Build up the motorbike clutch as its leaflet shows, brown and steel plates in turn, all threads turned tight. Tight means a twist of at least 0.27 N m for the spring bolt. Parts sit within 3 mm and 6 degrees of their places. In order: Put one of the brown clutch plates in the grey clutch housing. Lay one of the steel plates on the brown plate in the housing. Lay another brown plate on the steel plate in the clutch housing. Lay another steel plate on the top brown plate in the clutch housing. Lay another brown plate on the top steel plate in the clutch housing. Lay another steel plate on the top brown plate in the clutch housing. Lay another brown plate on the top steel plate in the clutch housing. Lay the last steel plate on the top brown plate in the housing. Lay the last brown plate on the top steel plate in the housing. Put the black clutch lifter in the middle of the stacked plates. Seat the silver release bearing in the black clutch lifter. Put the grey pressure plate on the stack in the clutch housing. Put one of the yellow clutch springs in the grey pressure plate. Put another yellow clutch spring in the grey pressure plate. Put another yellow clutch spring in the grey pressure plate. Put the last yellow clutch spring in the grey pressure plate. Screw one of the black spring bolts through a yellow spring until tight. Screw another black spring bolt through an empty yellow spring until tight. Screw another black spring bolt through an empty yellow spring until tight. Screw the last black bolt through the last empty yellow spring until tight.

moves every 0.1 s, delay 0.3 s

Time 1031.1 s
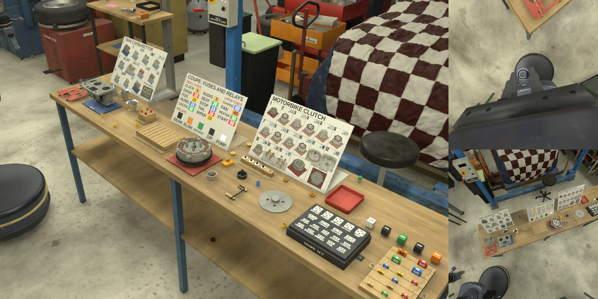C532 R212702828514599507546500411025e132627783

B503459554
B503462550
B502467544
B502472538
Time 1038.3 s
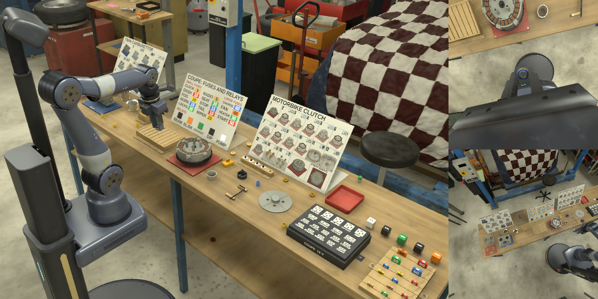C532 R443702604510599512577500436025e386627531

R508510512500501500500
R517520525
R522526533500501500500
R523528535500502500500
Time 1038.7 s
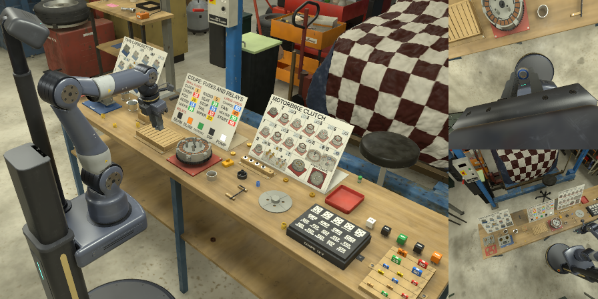C532 R442702604510599512577500436025e386627531

R524529536500502500500
R524529536500502499500
R524529536
R524529537501501500500
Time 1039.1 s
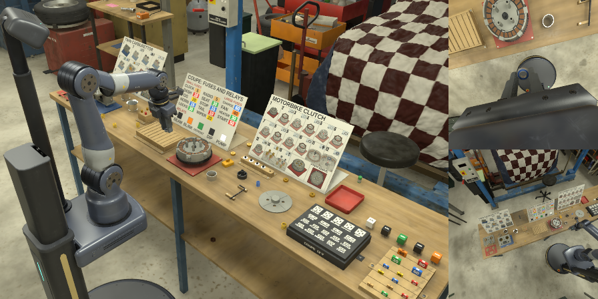C532 R451713617510599511575500434025e398625547

R524528537501502500500
R524529535500502499500
R522530533500502499500
R520532530
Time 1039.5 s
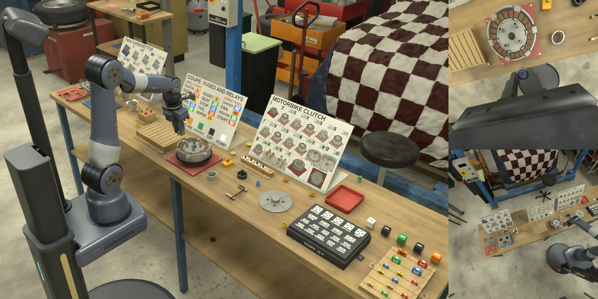C532 R461726633510599510574499433025e412628566

R513530519
R506526508
R501514502
R500504499
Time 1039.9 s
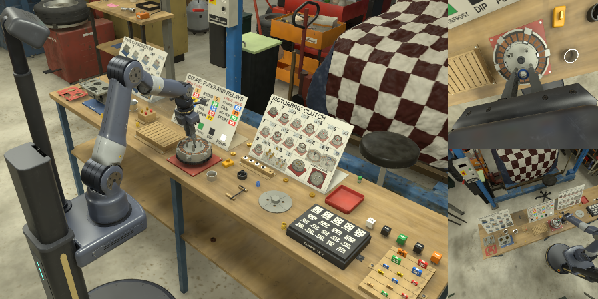C532 R471740648511599509572499430025e423636584

hold
R500499499
hold
hold
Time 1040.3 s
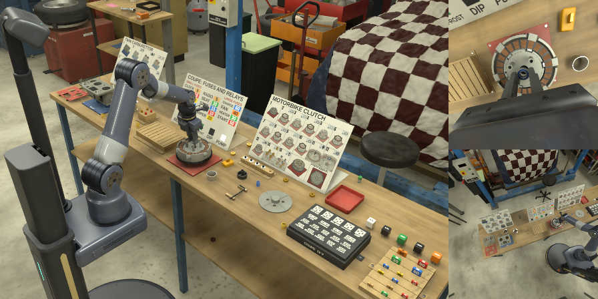C532 R472748651511599510572499431025e426639588

R499499499
R499498498
hold
hold
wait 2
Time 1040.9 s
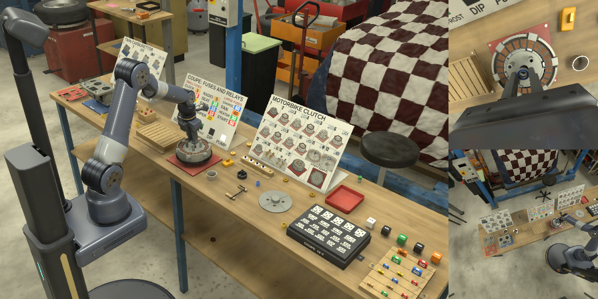C532 R472748651511599510572499431025e426639588

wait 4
R500501499
R500503499501500500500
R501504499
R500504499
R500504499
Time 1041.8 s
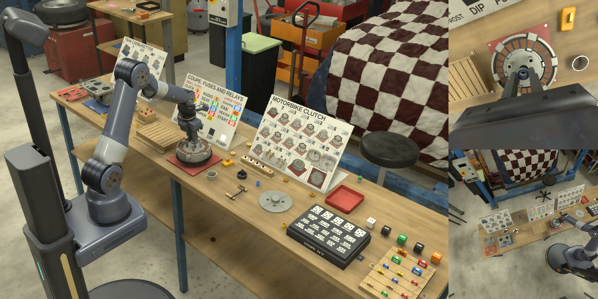C532 R472748650511599510572499431025e426639588

R500504499
R500505499
R499505499
R499504499
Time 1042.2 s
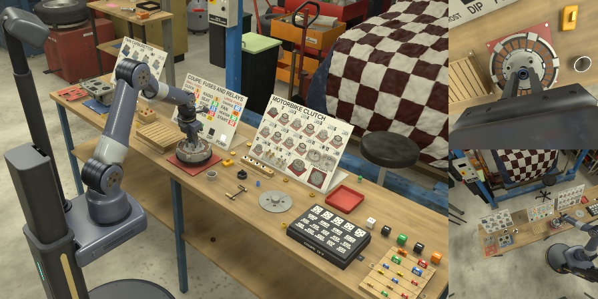C532 R472750650511599510572499431025e427640589

R500504499
R500504499
hold
hold
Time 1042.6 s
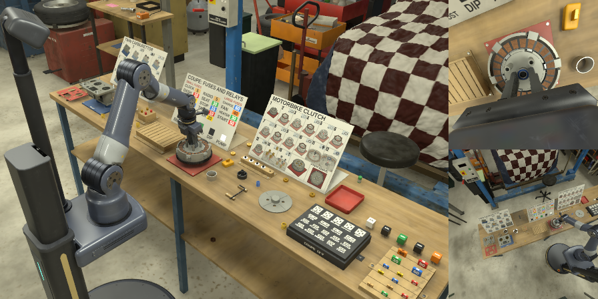C532 R472752650511599510572499431025e428641590

R500501499500500500510
R500501499500500500508
hold
hold
hold
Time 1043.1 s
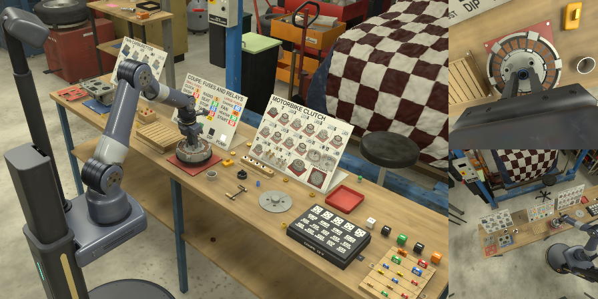C532 R472753650511599511572499431025e428641590

hold
R500486499
R500474499500500500509
R499471499
R501474498500500501511
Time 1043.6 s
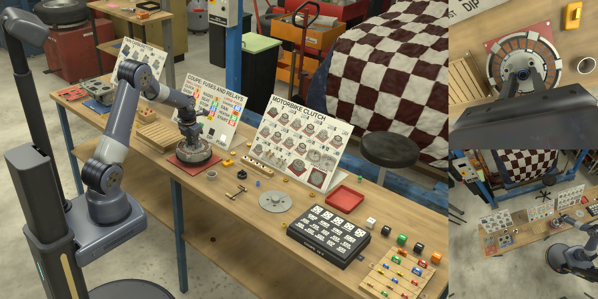C532 R472753650511599510572499431033e428641590

R507482493500501501500
R516491486
R528497475499502501500
R539498466499503501500
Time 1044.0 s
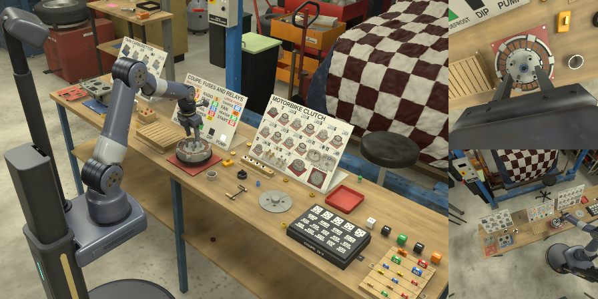C532 R473741650510599511572500430050e425638586

R545499461499504502500
R545499461498504502503
R546500460498503502500
R546500459499503501500
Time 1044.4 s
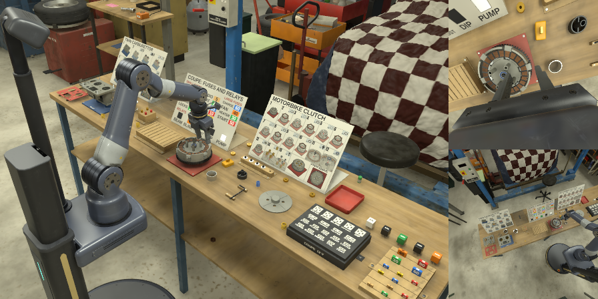C532 R484740640510599509570500428050e429637581

R546500460499504501500
R546499460498504501500
R546501460498503502500
R546502461498503502500
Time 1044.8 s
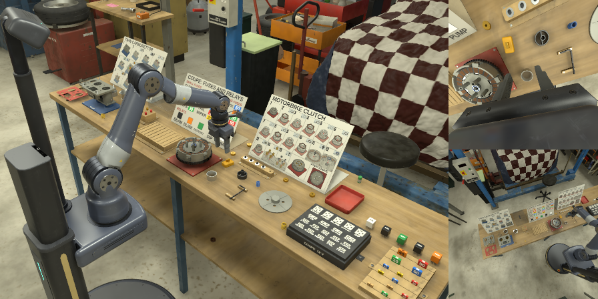C532 R507740621506600507565501424050e440640576

R546504460498504501500
R545506461498504501500
R544510461498503501500
R545513461498503501500
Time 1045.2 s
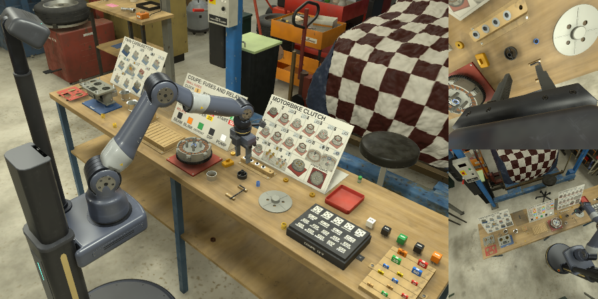C532 R528741603503600504561501421053e452646572

R544515462499504501500
R539517466499503501500
R526520476499502500500
R512520489
